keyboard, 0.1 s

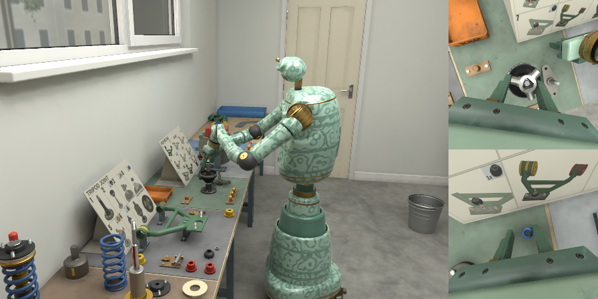R -143 803 2145, -42 90 6, 17 1 99, 40. L -89 670 1956, -29 92 24, 63 0 78, 50. Base. Camera 838, 0 29 96, 100 0 0

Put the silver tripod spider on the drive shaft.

L> f2 x13
